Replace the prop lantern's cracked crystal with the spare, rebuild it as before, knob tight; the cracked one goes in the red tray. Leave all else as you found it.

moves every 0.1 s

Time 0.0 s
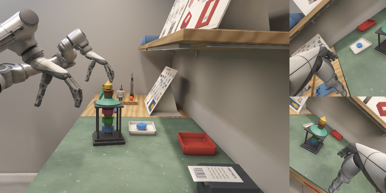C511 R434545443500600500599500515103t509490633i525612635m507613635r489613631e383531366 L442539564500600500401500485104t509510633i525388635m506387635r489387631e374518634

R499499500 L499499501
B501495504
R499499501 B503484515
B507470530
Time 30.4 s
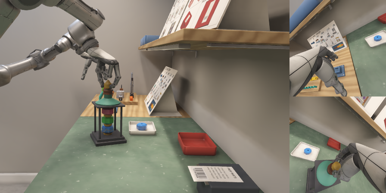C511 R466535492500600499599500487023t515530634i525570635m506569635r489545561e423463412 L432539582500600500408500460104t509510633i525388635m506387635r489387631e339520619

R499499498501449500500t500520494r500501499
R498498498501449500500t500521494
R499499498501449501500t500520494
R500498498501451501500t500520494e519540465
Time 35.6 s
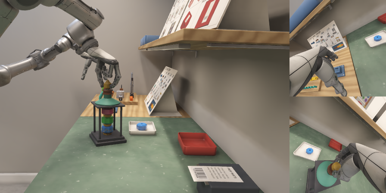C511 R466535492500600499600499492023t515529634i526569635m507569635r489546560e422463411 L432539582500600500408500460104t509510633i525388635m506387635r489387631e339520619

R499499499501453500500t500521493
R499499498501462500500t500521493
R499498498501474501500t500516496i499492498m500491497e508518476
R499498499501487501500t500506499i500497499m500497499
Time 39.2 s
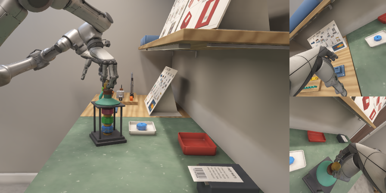C511 R466535492500600500569500428023t515529634i525570635m506568635r489543568e420461429 L432539582500600500408500460104t509510633i525388635m506387635r489387631e339520619

R499498499500448499500t501521494r500500497
R499498499501448500500t501522494r500501497e508511446
R499498499501448500500t501522493r500501497
R499498499501450500500t501521493r500501497
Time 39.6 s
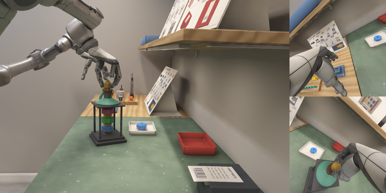C511 R466535492500600499600500498023t515529634i525569635m507568635r489544564e423465406 L432539582500600500408500460104t509510633i525388635m506387635r489387631e339520619

R499498498501460500500t501521493r500501498
R499498498501472501500t501516496i499491498m499492497e509520472
R499498499501485501500t500506499i500497499m500497499r500500501
R499498499501494501500t500499500i500501500m500501500
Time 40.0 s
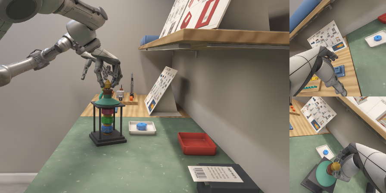C511 R466535492501600499586499551024t515529634i526570636m506568635r489545561e427473394 L432539582500600500409500460104t509510633i525388635m506387635r489387631e339520619

hold
R499499499501502501500i499501500m500501500
R499499499501511500500t500499500
R498499499500523500500t500497500i500503500m500503500
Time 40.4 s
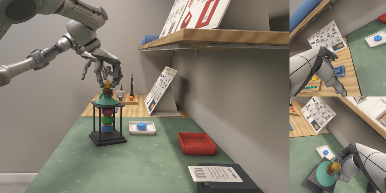C511 R466535492501600501589499546027t515527634i525572636m507570636r489545562e427472394 L432539582500600500409500460104t509510633i525388635m506387635r489387631e339520619

R498500500499537501500t499494500i500507500m500508500r500499503e490476538
R499500500499547500500t499495500i500508499m500508499r500499506
R499499500499552500500t500498500i500504499r500499506
R499499500499554500500m500502500r500500505e492485561
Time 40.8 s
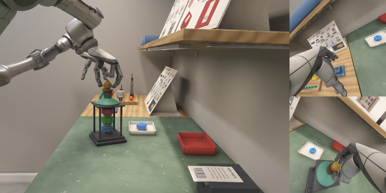C511 R466535492500600501599501484040t514522634i525579635m507578635r489544568e422463412 L432539582500600500409500460104t509510633i525388635m506387635r489387631e339520619

R499500499499553500500t500501500i500499500r500500503
R499499499499553499500r500500502
R499500498499554500500e503508552
R499500499499554501500
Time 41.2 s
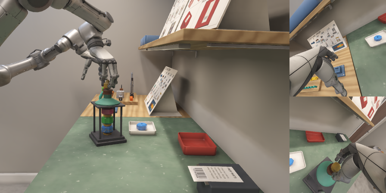C511 R466535492500600501558500418039t514523634i525578635m507579635r489543571e420462434 L432539582500600500409500460104t509510633i525388635m506387635r489387631e339520619

R499500499499553501500
R499501498499551501500
R499501498499542500500e513518522
R499500499499529500500t500501500m500498500
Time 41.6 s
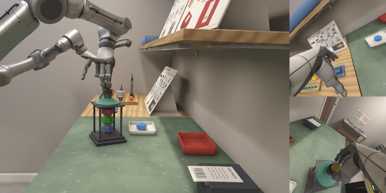C511 R466535492500600500490500401039t514523634i525578635m507579635r489543571e425469445 L432539582500600500409500460104t509510633i525388635m506387635r489387631e339520619

R498499499500516501500t501505500i500496500m500495500
R498499498500506501500m500495500
Ri500496500m500495500
Rt500499500i500496500m500495500
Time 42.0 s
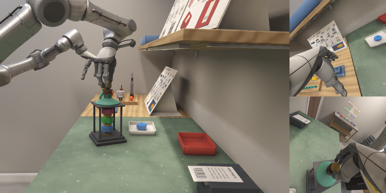C511 R465535492500600499475499403031t515526634i525575635m507573636r489543571e426470447 L432539582500600500409500460104t509510633i525388635m506387635r489387631e339520619

Ri500496500m500495500
Ri500496500m500495500
Ri500496500m500494500
Ri500496500m500499499
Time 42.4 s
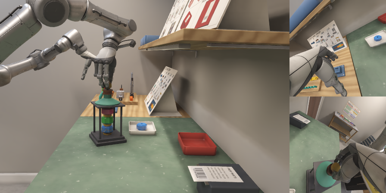C511 R465535491500600499475499403027t514525634i525569635m507568636r489543571e426470447 L432539582500600500409500460104t509510633i525388635m506387635r489387631e339520619

R500500499500495500500i500496500
R500500499500485500500t500505500i500499500m500496499
R500499499501473500500t501513498i499496499m500492498r500500498
R500499499501461500500t502518495i499492497m500489496r500500497e489486488
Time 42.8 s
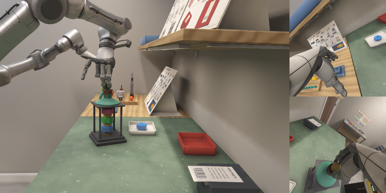C511 R466535491499600500505500400025t515527634i525569636m507567636r489543570e425468445 L432539582500600500408500460104t509510633i525388635m506387635r489387631e339520619

R500499499500454499500t501519495i499490497m499489496r500500497
R500499499500452499500t501520494i499490496m499488495r500500497
R500498499501452500500t501521494i498490497m499488495r500500497e493489467
R500498499501451500500t501521494r500500497
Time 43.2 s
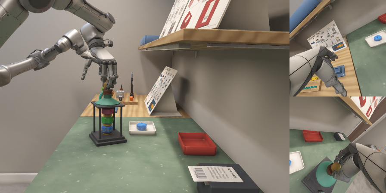C511 R466535491500600499569500428023t515528634i526568635m506566635r489544566e420462433 L432539582500600500408500460104t509510633i525388635m506387635r489387631e339520619

R500498499501451499500t501521494r500501497
R500498499501452499500t501521494r500501497e504502453
R500498499501452500500t501521494r500501497
R500498499501452500500t501521494
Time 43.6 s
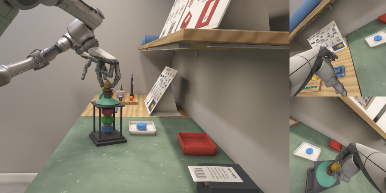C511 R466535492500600499600500493023t515528634i525568635m506566635r489545562e422462413 L432539582500600500409500460104t509510633i525388635m506387635r489387631e339520619

R499498499501452500500t501521494r500501498e512523450
R499498499501452500500t501521494
R499498498501458501500t501521494r500501499
R500498498501468501500t501521494m500488495r500501499
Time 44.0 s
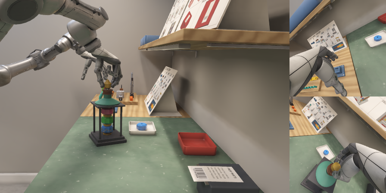C511 R466535492501600499583500556023t515528634i525568635m506566635r489546561e428473394 L432539582500600500409500460104t509510633i525388635m506387635r489387631e339520619

R500498499501480501500t500511498i499495499m500494498e508516485
R500498499501491501500t500501500i500501500m500501500r500499500
Rt500499500r500499501
R500499499501500501500i500501500m500501500
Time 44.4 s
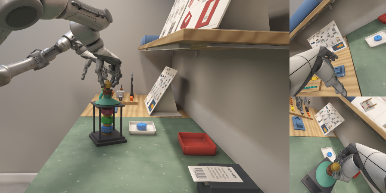C511 R466535492501600500575500566027t514526634i526570635m506568636r489545561e430477390 L432539582500600500409500460104t509510633i525388635m506387635r489387631e339520619

R500499499501506501500m500501500
R499499498500516500500t500500499i500501500
R498499499500529500500t499496500i500505500m500505500
R498499500500542500500t499494500i500508500m500510500r500499505e487471540
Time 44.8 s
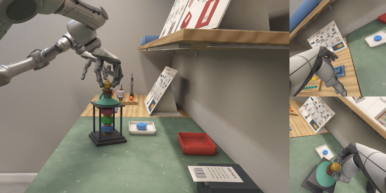C511 R466535491500600501592500540032t514523634i526573635m506571636r489545561e428473394 L432539582500600500409500460104t509510633i525388635m506387635r489387631e339520619

R499500500499550500500t499495500r500499506
R499499500499553500500t500499500r500499506e488474559
R499499499499553500500t500502500r500499505
R499499499499553499500t500503500r500499504
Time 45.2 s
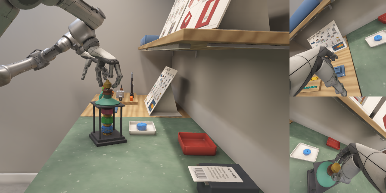C511 R466535492500600501593501465040t514521634i526578636m506578636r489544569e422462415 L432539583500600500409500460104t509510633i525388635m506387635r489387631e339520619

R498500499498553500500e497497558
R498500499499553500500r500500502
R498500499499552500500m501500500
R499500498499552500500e509516542
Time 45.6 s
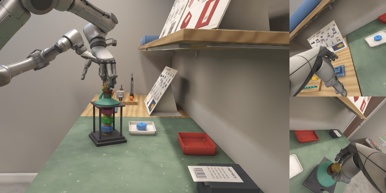C511 R466535492500600500541500409039t514523634i526578636m507578636r489543571e421463436 L432539583500600500409500460104t509510633i525388635m506387635r489387631e339520619

R499501499499553501500
R498500500500553501500
R498500499500546501500e516520519
R499500498499535501500
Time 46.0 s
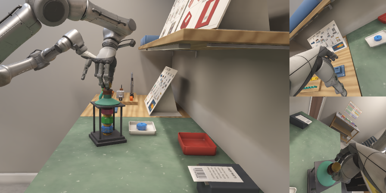C511 R466535492500600500472500404039t514523634i526578636m507578636r489543571e426470446 L432539582500600500409500460104t509510633i525388635m506387635r489387631e339520619

R498500499500522500500t500503500i500496500m500496500
R499500499500510500500t501504501i500495500m500494500
R499499498500503501500i500494500m500494500
R499500498500501501500t501504500i500494500m500494500
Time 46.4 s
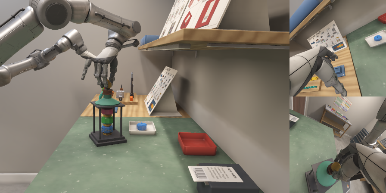C511 R465535492500600499458499409030t515526635i526573636m507572636r489543571e428472448 L432539582500600500409500460104t509510633i525388635m506387635r489387631e339520619

Rt501506500i500494500m500494500
Rt501506500i500499500m500494500
Rt500505499i500497499m499497499
R500500499500494500500t501513496i499493498m499494497r500500497
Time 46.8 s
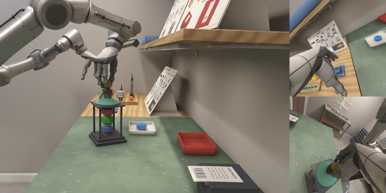C511 R465535492499600499459499409026t515528635i526571636m507570636r489543571e428472448 L432539582500600500409500460104t509510633i525388635m506387635r489387631e339520619

R500500499500485500500t501515495i499492497m499493496
R499499499501472499500t501513496i499493498r500500497e490490499
R499499499501460499500t501512497r500500497
R499499498500453500500t501512497i499492498r500500497
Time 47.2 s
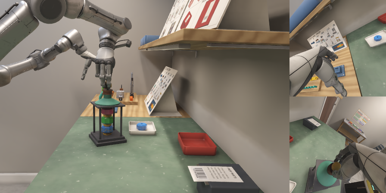C511 R466535492500600500496500400024t515530634i526570635m506570635r489543568e424468445 L432539582500600500409500460104t509510633i525388635m506387635r489387631e339520619

R500498499500451500500t501514497r500500497e488483480
R500498499500451499500t501515496i498491498m500493497r500500497
R500498498500451499500t501516496r500501497
R500498499501451500500t501516496r500501497e497493460
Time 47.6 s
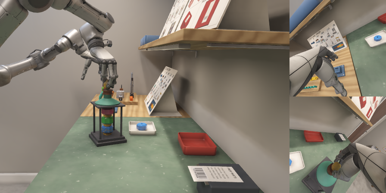C511 R466535492500600499571499429024t515529634i525570635m506569635r489544563e420462433 L432539582500600500408500460104t509510633i525388635m506387635r489387631e339520619

R500498499501451500500t501516496i499492498
R499499498501451500500t500515496r500501498
R499499498501451500500t500516496e507510448
R499498499501451500500t500515496r500501499
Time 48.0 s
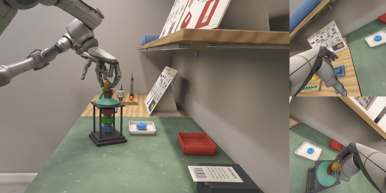C511 R466535492500600499599500487024t515529634i526570636m506569635r489545561e422462412 L432539582500600500408500460104t509510633i525388635m506387635r489387631e339520619

R499498499501451500500t500515496m500493498r499502499
R500498499501451500500t500515496e516531452
R500499498501451501500t500515496
R500499498501457501500t500515496
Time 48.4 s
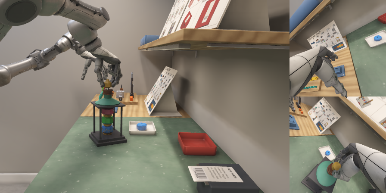C511 R466535492501600499577500564024t515530634i526570636m506569635r488547560e428474392 L432539582500600500409500460104t509510633i525388635m506387635r489387631e339520619

R500499498502467501500t500515496
R500499499501479501500t500515496e510518489
R500498499501491501500t499515496
R499497499t499515496
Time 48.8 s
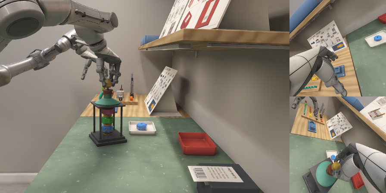C511 R466534492501600500557499582024t515530634i526570636m506569635r488547560e432482386 L432539582500600500409500460104t509510633i525388635m506387635r489387631e339520619

Rt499515496
R499498499500500501500t499515496
Rt499515496
Rt499515496
Rt499515496
Rt499515496
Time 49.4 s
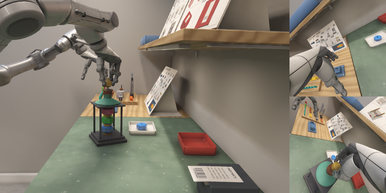C511 R466533492500600500557500582024t515530634i526570636m506569635r488547560e432482386 L432539582500600500409500460104t509510633i525388635m506387635r489387631e339520619

Rt499515496
Rt499515496
Rt499515496m501493497
Rt499515496i498491497
Rt499515496
Rt498515496
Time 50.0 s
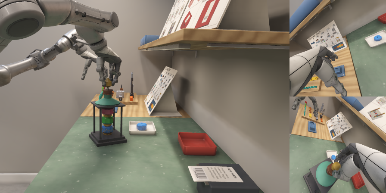C511 R466533492500600500558500582024t515529634i526570635m507569635r488547560e432482386 L432539582500600500409500460104t509510633i525388635m506387635r489387631e339520619

Rt498515496
R499498500t498515496
R499491500t498515496
R498483499t498515496
R498479496500502500500t498515496i499492498m499494498
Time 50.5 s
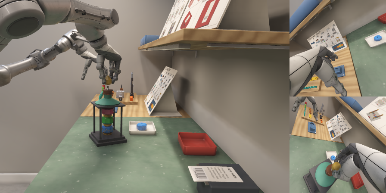C511 R466530492500600500558500582024t515529634i526570635m507569635r488547560e432482386 L432539582500600500409500460104t509510633i525388635m506387635r489387631e339520619

R499478493500504500500t498515496
R499484485500509500500t498515496
R498494476500513500500t498515496e486494486
R498508469500513500500t498515496
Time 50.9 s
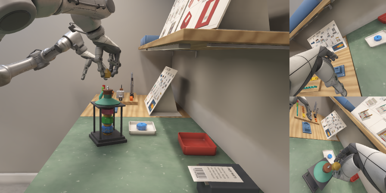C511 R466524486500600501567500574024t515529634i526570635m506569635r488547560e428479382 L432539582500600500408500460104t509510633i525388635m506387635r489387631e339520619

R497520466500511500500t498515496
R498532465499510500500t498515496
R498538466499508500500t498515496
R498540468500506500500t498515496e493516476
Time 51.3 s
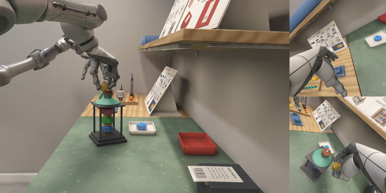C511 R466537471500600500578499563024t515529634i526570635m506569635r488547560e424484370 L432539582500600500408500460104t509510633i525388635m506387635r489387631e339520619

R497542470500505500500t498515496e493515478
R495543473499505500500t498515496e495514483
R494545477499506500500t498515496e498514487
R492548485500506500500t498515496e503511495
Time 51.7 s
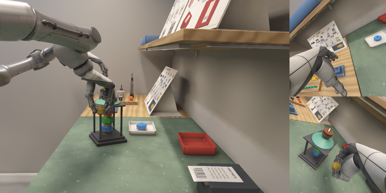C511 R465556459500600500583499556024t515529634i526570635m506569635r488547560e421491362 L432539582500600500409500460104t509510633i525388635m506387635r489387631e339520619

R490547494500506500500t498515496
R489544501499506500500t498515496
R490538506499505500500t497515496
R492533506500503500500t497515496
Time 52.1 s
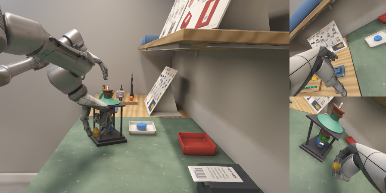C511 R461575459500600500587500549024t515529634i526570635m506569635r488547560e426493366 L432539582500600500409500460104t509510633i525388635m506387635r489387631e339520619

R494529504500502500500t497515496e516503516
R496522501t497515496e512501513
R498517500t497515496
R499512500t497515496
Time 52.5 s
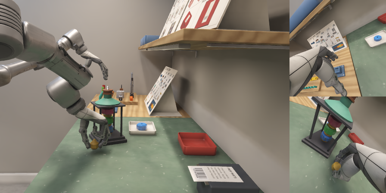C511 R459586460500600500588500548024t515529634i526570635m506569635r488547560e431494371 L432539582500600500408500460104t509510633i525388635m506387635r489387631e339520619

R499507500t498511497i499493498m500495498
R499503500t499504499i499498499m500498499
R499501499t500499500i500501500m500501500
R499500499
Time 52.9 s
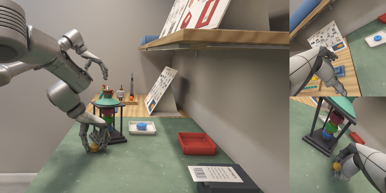C511 R459588460500600500588500548025t515529634i526570635m506570635r488547560e432495372 L432539582500600500409500460104t509510633i525388635m506387635r489387631e339520619

Ri500501500m500501500
Rt500499500i500501500m500501500
Rt500497500i500503500m500503500
Rt499493500i500507500m500508500r500499503
Rt499492500i500509500m500510500r501497507
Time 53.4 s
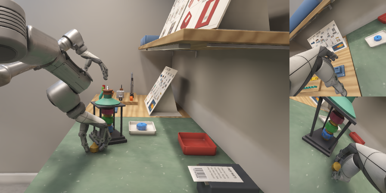C511 R459589460500600500588500548033t514525634i526575635m507574636r488547561e432495371 L432539582500600500409500460104t509510633i525388635m506387635r489387631e339520619

Rt499495500r501497507
Rr501498507
R499498500
R499489500r500500503
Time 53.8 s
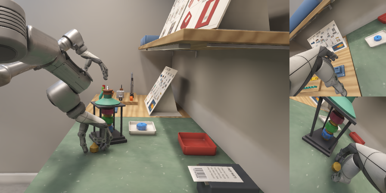C511 R459589460500600500588500548045t513520634i526581635m507582636r490544569e432495371 L432539582500600500409500460104t509510633i525388635m506387635r489387631e339520619

R500478500
R502470500501500500500
R505466500502500501500r500500501
R511461501504500502500e486496488
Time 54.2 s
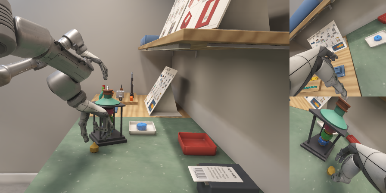C511 R461577460500600502588499548046t513520634i526581635m507582636r490544571e427493367 L432539582500600500409500460104t509510633i525388635m506387635r489387631e339520619

R517457502506500503500e487498488
R519454503508500504500e490500490
R519453506510500505500e494501493
R516452512512500506500e499500498
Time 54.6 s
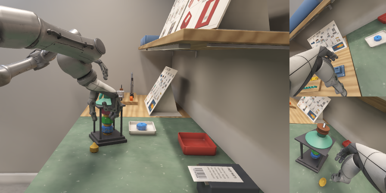C511 R468558463494599512588500547046t513520634i526581635m507582636r490544571e423492362 L432539582500600500409500460104t509510633i525388635m506387635r489387631e339520619

R511453518513500507500e503499503
R506456524515500507500e505499506
R503461527516500507500e507500508
R500471527515500508500
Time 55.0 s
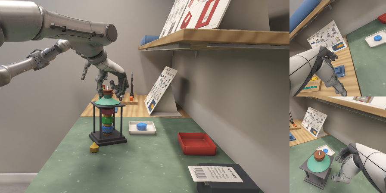C511 R471538473483593532588500548046t513520634i526581635m507582636r490544571e424492364 L432539582500600500409500460104t509510633i525388635m506387635r489387631e339520619

R499482525514500507500
R498491519511500505500
R498496512507500503500
R498497505504500502500
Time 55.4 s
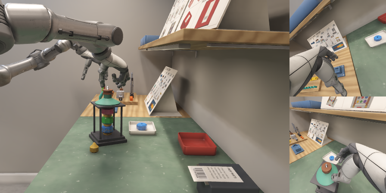C511 R471533482475586545588501548046t513520634i526581635m507582636r490544571e427493366 L432539582500600500409500460104t509510633i525388635m506387635r489387631e339520619

R498499501
hold
hold
hold
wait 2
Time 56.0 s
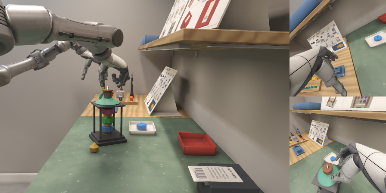C511 R470533482474585546588501548046t513520634i526581635m507582636r490544571e427493366 L432539582500600500409500460104t509510633i525388635m506387635r489387631e339520619

R498499501
hold
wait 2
Rt500499500i499502500m500499499
Rt499493501i498509502m499489494
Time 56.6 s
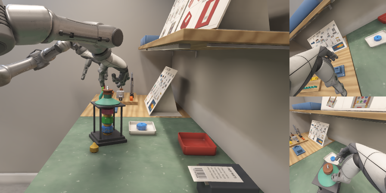C511 R470533483474585546588501548046t513520634i526582635m507582635r490544571e427493366 L432539582500600500409500460104t509510633i525388635m506387635r489387631e339520619

Rt497483501i495520501m499475478
Rt496475500i493524500m500468459
Rt496477498i493521497m501478454
hold
